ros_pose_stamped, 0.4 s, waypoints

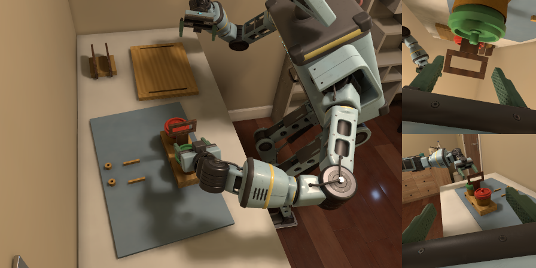R 465 -134 269, 16 98 -7, 99 -16 7, 110. L 534 317 169, 20 -89 -41, 98 21 1, 77. Base. Camera 631 1048 1006, -12 -67 -73, -99 12 5
right_pose: {position: {x: 0.4650, y: -0.1336, z: 0.2688}, orientation: {x: -0.539, y: -0.494, z: -0.536, w: 0.422}}
right_gripper: {position: 0.1100}
left_pose: {position: {x: 0.5344, y: 0.3175, z: 0.1691}, orientation: {x: 0.529, y: 0.652, z: -0.337, w: 0.425}}
left_gripper: {position: 0.0766}
base: {forward: 0.0000, left: 0.0000, turn_left: 0.000}

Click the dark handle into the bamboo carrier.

right_pose: {position: {x: 0.4650, y: -0.1336, z: 0.2687}, orientation: {x: -0.539, y: -0.494, z: -0.536, w: 0.422}}
left_pose: {position: {x: 0.5272, y: 0.3481, z: 0.1985}, orientation: {x: 0.533, y: 0.651, z: -0.337, w: 0.424}}
left_gripper: {position: 0.0796}
base: {forward: 0.0004, left: -0.0006, turn_left: 0.000}
